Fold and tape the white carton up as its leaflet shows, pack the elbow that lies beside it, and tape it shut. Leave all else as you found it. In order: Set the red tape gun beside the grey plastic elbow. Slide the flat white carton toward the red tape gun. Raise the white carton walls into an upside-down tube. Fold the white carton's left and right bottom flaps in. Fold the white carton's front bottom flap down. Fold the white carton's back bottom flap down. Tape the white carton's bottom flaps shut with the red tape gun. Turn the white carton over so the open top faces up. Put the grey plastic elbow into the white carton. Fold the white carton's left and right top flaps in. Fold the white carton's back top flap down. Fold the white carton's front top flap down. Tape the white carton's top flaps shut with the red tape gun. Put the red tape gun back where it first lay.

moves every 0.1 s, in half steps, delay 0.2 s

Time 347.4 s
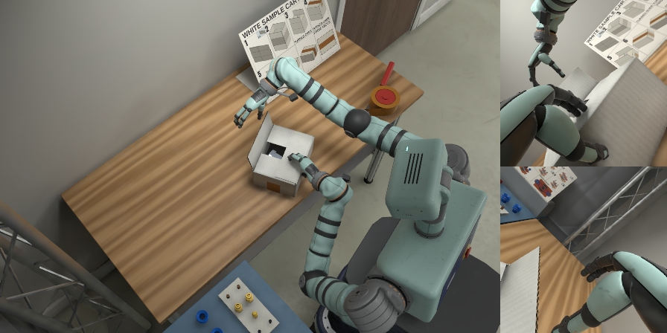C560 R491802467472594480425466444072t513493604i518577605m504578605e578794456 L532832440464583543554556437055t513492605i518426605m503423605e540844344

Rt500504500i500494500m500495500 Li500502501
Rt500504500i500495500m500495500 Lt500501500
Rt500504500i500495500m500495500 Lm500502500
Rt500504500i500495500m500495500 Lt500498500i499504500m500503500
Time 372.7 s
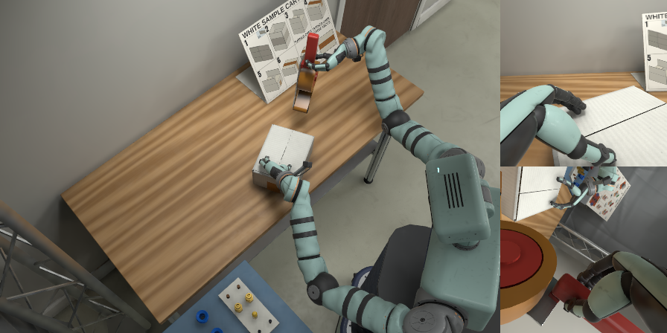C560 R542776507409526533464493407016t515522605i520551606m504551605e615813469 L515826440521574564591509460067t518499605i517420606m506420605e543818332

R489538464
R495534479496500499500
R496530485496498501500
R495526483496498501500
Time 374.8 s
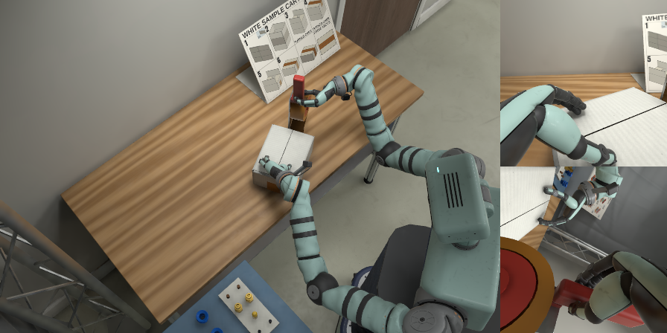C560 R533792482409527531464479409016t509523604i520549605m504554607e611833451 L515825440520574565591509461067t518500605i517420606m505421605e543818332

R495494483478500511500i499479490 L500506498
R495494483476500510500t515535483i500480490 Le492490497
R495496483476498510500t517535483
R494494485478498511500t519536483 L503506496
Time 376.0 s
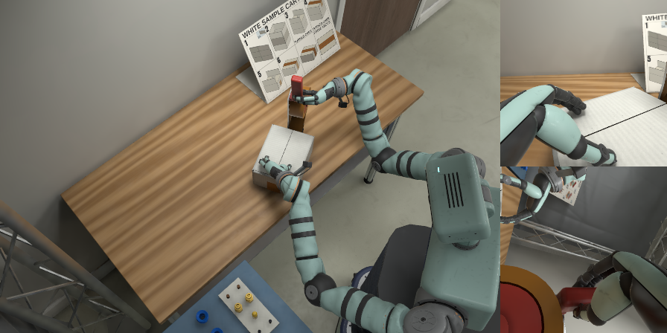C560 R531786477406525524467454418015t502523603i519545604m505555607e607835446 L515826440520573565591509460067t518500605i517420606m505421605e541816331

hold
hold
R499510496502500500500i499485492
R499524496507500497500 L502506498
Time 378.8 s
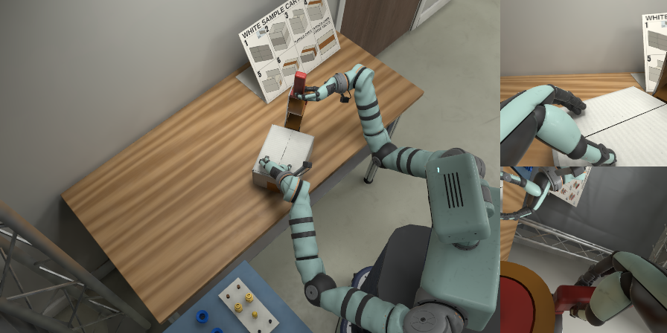C560 R532783479407525525466459415016t507521604i519547605m509553606e607833449 L515826440520573565591509460067t518500605i517420606m505421605e541816331

R500484498519500493500m501482491
R499486492517500493500m502484491
R498488488517500493500t517539481i497482490m500484491
R496488487517500493500t516539481m498483490
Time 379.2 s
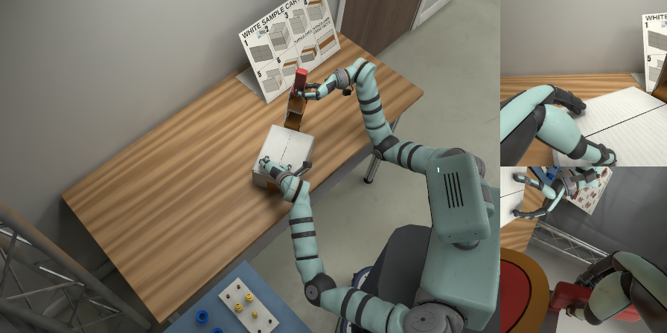C560 R533781480408527530464476410017t511520605i519547605m506552605e609829454 L515826440520573565591509460067t518500605i517420606m505421605e541816331

R496490485515500494500m500485491
R493494477511500496500m502487493
R489496468509498497500e485502490
R485498465507498497500
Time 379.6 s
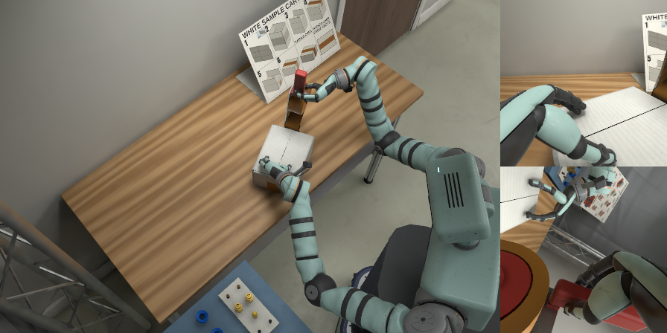C560 R532779477410527534463491408017t513519605i519547604m501551605e609826457 L515826440520574565591509460067t518500605i517420606m505421605e541816331

R483500465505500497500
R485498465504500499500
R485498463504500499500
R485500463504500499500
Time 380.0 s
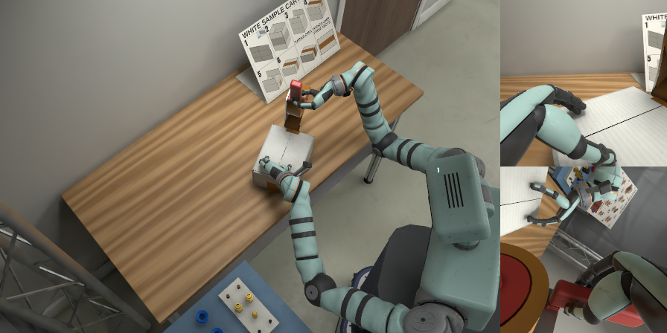C560 R529780471411528535463499407018t513519605i519547605m502552605e607826456 L515826440520573565591509460067t518500605i517420606m505421605e541816331

R485500465504500499500e484506483
R485500465505500497500e482504483
R485498463505498497500
R487496464504498499500i498483491m502484492
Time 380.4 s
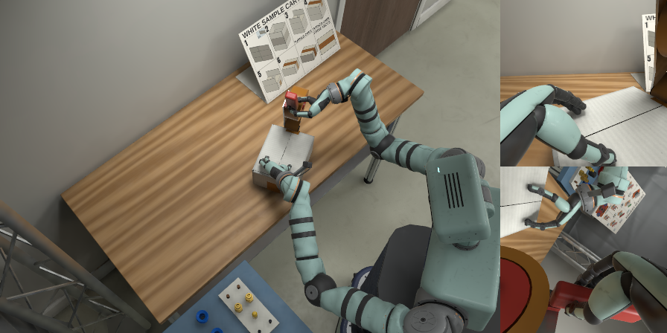C560 R526780464411527537463506407018t512519605i519547604m502553605e605826454 L515826440520573565591509460067t518500605i517420606m505421605e541816331

R487498464504500499500
R485504463506500499500
R485508465507500497500i501484493
R485510467507500497500e485506481 Lt495501499
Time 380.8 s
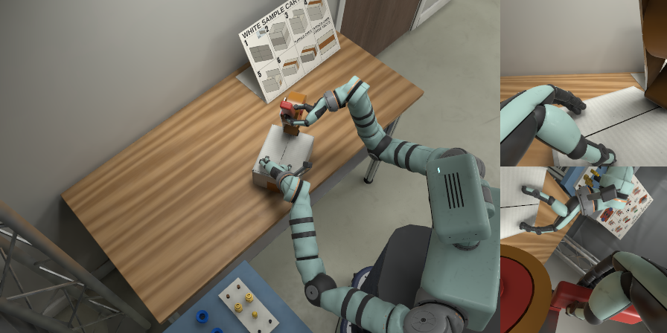C560 R523780456412527539463513408018t511520604i515548604m503553605e602825453 L515826440520573565591510461067t517500605i517420606m505420605e541816331

R485510467507500497500e483508479
R485508465507500497500e486506484
R487508466507500497500i499483491m501483491e488502486
R487508466507500497500e488502484
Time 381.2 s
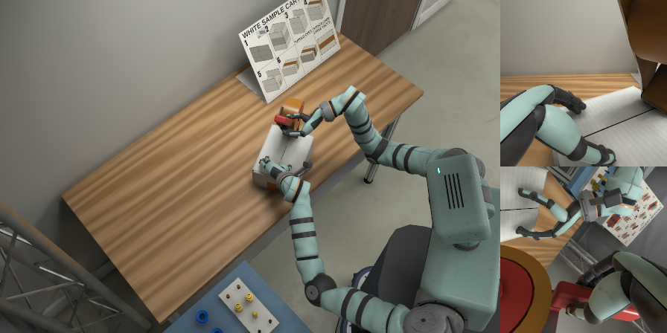C560 R520782449413526541464521409018t511520604i518548605m503553606e600826450 L515826440520573565591510461067t517500605i517420606m505420605e541816331

R487508468507500497500e488502484
R491504478 Lt495501500
hold
Li500499500
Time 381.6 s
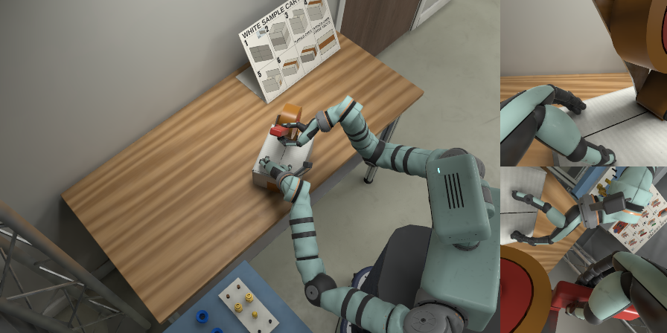C560 R517784442414526543464529411018t511520604i519547604m504553606e597826447 L515826440520573565591510461067t517500605i517420606m505420605e541816331

hold
L500498498
L503462494498504500500e475466494
R500498500498500500500 L505426491500506502500t496502500e459440490
L516440490502504514500t499503500i500498500m500497500e475462490
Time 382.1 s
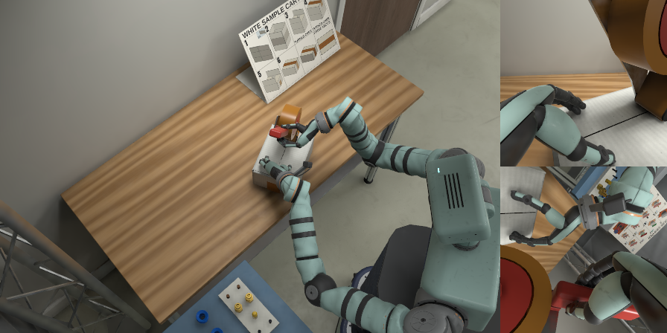C560 R517784442414526543464529411018t511520604i519547604m504553606e597826447 L515825440521574564591509460068t515500605i517419606m504420605e541816331

L527476494501500531500t500507499i500494499m500494500e497500493
L531496497500498536500t500508499i500493499m500492500
L529500496500498536500i500494499m500494500
L527500496502498537500t500503499
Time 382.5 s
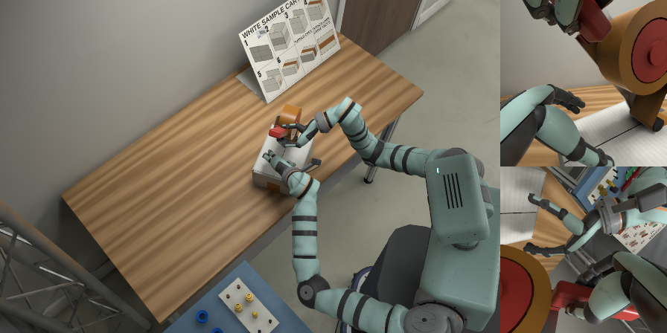C560 R517784442414526543465529411018t511520604i519547604m504553606e597825448 L518816438510576564588523459078t513506604i517415605m503415606e536810329

L527502496502496537500
L529500498503496535500
L527502498503498535500
L527502496502498537500e508512499
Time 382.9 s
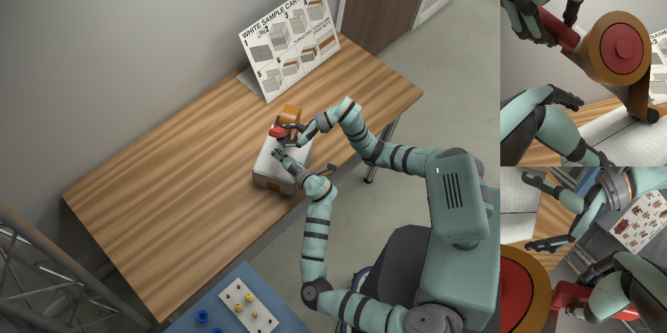C560 R517784442414526543465529411018t511520604i519547604m504553606e597825448 L523817438487575565579548461081t513510603i517412605m503411606e539815329

L529502496502496537500e508510501
L527504496502496537500
L527504496500496536500
L525502496500496536500
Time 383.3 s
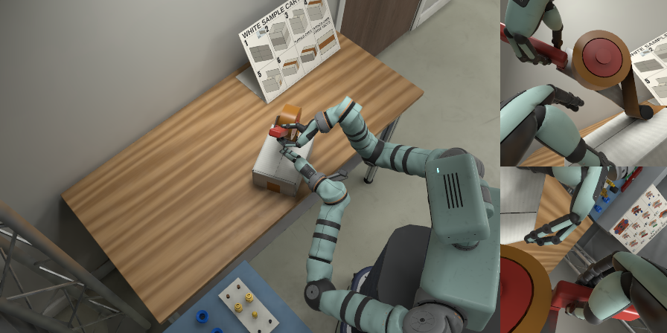C560 R517784442414526543465529411018t511520604i519547604m504553606e597825448 L528817438465567565564568464081t513510603i517412605m503411606e541818329

L525504496502498537500
L525504498502498537500
L524506500503496533500e507502507
L519522507501498520500
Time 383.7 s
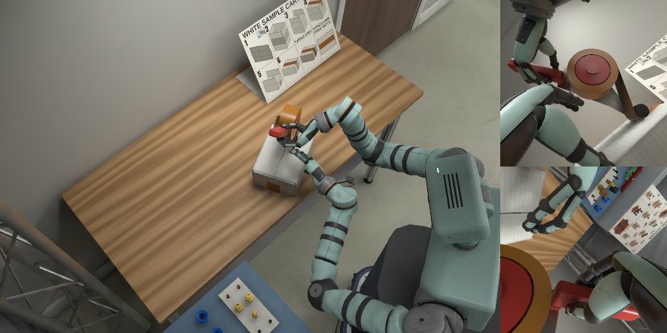C560 R517784442414526543465529411018t511520604i519547604m504553606e597825448 L533818437446554565542584466081t513510603i517412605m503411606e544821329

L512538516
L509544520
L509544520
L511546520
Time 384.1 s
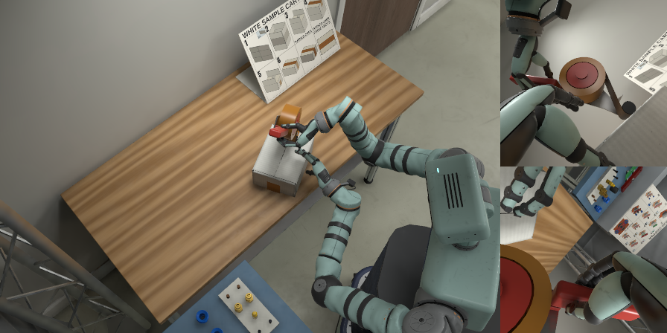C560 R517784442414526543465529411018t511520604i519547604m504553606e597825448 L536824440439546564532589467081t513510603i517412605m503411606e547823332

L509544520e521502521
L506532511e510496516
L502520502e503494509
L500514498e499494506
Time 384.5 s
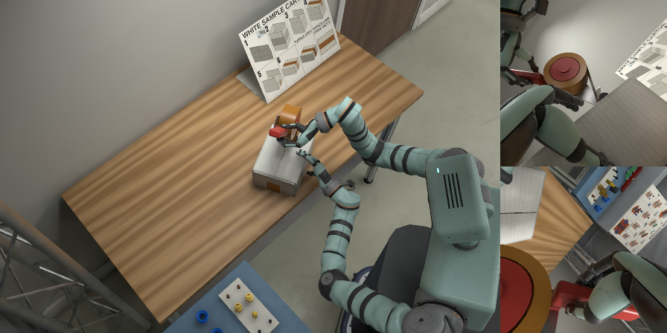C560 R517784442414526543465529411018t511520604i519547604m504553606e597825448 L538834445439546564532589467081t513510603i517412605m503411606e552825336

R501500494 L500512498e499494504
R493500477498500502500 L500508498e499496504
R486502459502500500500
R484502449502500498500
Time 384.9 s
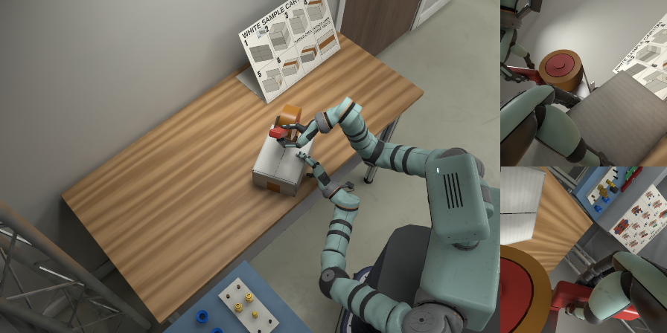C560 R517784441414526543464529411018t511520604i519547604m504553606e597825447 L538838445439546564532589467081t513510603i517412604m503411606e553824338

R482502447502500498500e478502472 Li501500500
R482502449502500500500e479504468 Lm500501500
R484502449502500500500e480502471
R484500449502498498500e480500473
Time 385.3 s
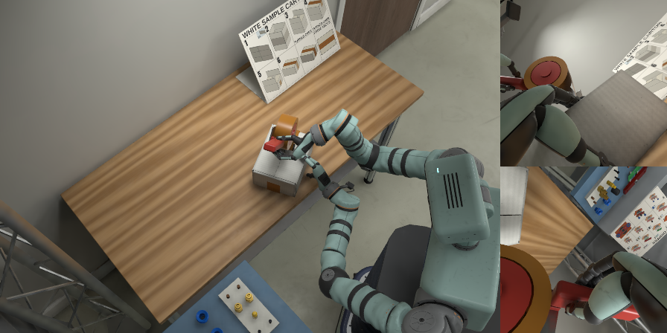C560 R513785431414526544465534413018t512520604i519547604m504553606e592825443 L538838445439546564532589467081t513510603i518411604m503410605e553824338

R484502449502498498500
R484502449500500500500
R485500453500500500500
R485502453502500500500
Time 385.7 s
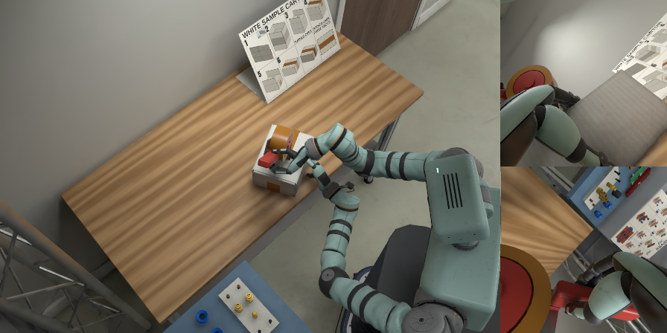C560 R509786420415526545466538414018t512520604i519548604m504553606e588824437 L538838445439546564532589467081t513510603i518411604m503410605e553824338

R483502453502500500500
R483502453500498500500e485498469 Li500501500m500502500
R485502455500498500500e486498472
R485502453502500500500i498483492m500482490e488488488
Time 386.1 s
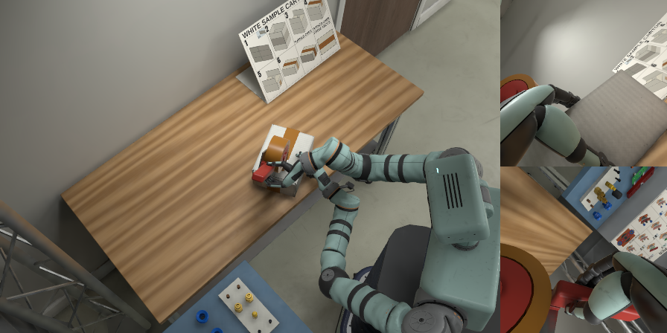C560 R505787410415525546466541415018t512520604i519548604m504553606e584823432 L538838445439546564532589467081t513510603i518411604m503410605e553824338

R485502455e490482502
R492500474498500500500i499484493m501483491e493488505
R499500492i501486494m504485492e499498504
hold
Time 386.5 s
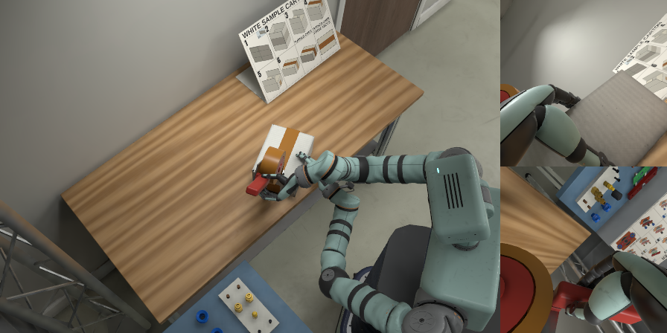C560 R502788401415524547466544417018t511520604i515548604m500553605e580820429 L538838445439546564532589467081t513510603i518412604m503411605e553824338

Ri499484493m503484492
Ri498482492m501481490 Li500499500
Ri496481491
Ri493480489m499480489
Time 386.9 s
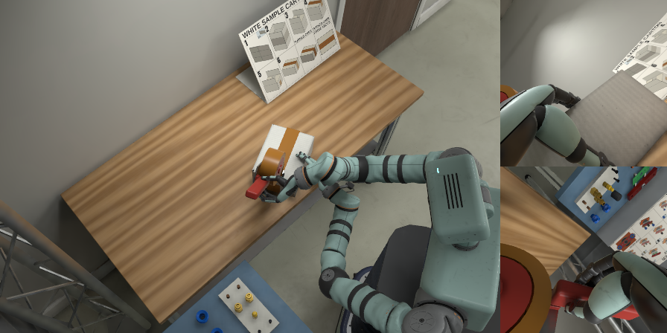C560 R501788400415525547467544416018t513521605i523547605m504554606e580819429 L538838445439546564532589467081t513510603i518411604m503411605e553824338

R502498500498500502500i495480489m497479488
R500498498500500502500t514537482i497482491 Lt500495501
R497506491509500497500t514535484i498484493m498481490 Lt500490502i500504501m500503500
R495514483520500491500i498486494m502485493 Lt500488503i500505502m500504501e497492504
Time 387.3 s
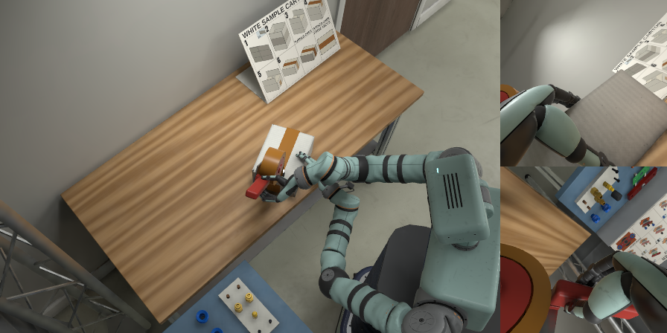C560 R501788401415525547467544417018t513520605i518548605m504554605e580819429 L538838445439546564532589467081t513510603i518410604m503410605e553824338

R493518479526500490500t515534485m503487494 L500500498t500491502i500505502
R493520479528500490500t514533486i500487495m503486494 Lt500504499i500503500m500505500e495490505
R495520479528500488500i501488495m502486493e486482496 Lt500507499i500504501m500506500
R495520479526500488500e485472504 Li499506501m500507500
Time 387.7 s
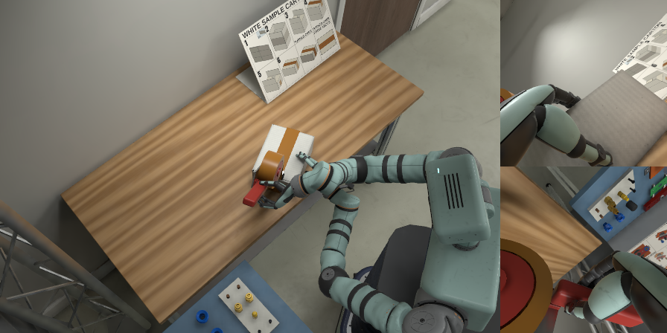C560 R500792397417522551470560426019t513520605i515549605m502553605e578817427 L538838445439546564532589467075t513499606i518412605m503411605e552823338

R493518481526500488500t511531487i499486494e486474498 Li499506500
R495518483528500488500m500485493 Lm500507500
R495520483528500490500m500485493 Li500506500
R497522483526500490500m501486493e489484492 L502502498i500507501m500508501
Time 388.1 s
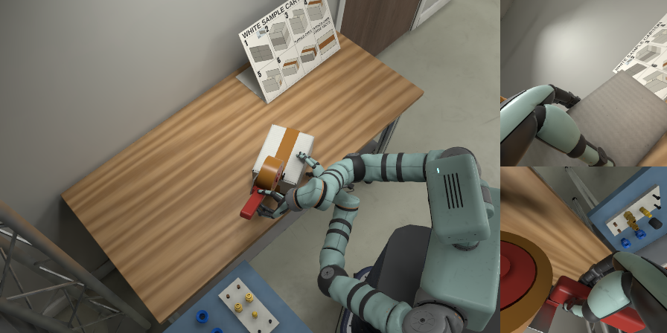C560 R498796393419517556477578442018t517521605i517550605m504553605e575811426 L538838445439546564532589467081t513506605i518413605m503412605e552822339

R498520486526500490500t508530488m502487494e488474500 Li500508502m500509501
R498520488526500490500e489478494
R498520488526500488500t506529488e489478490 Li499509502m500510501
R498522488526500488500e487474492 Li499509503m500510501
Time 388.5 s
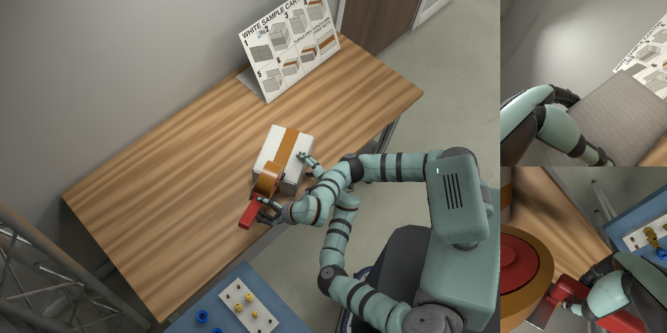C560 R497802390420511559484591461017t519522604i516551605m503552605e572807423 L538838445439546564532589467081t513506605i518413604m503412604e552822339

R496522487526498490500t503528489e490480486 Lm500511501
R496520487526498490500e493490479 Li500510503m500511501
R498520488526500488500t501528489i501484494 Lm500511501
R500522490528500488500 Li500510502m500511501
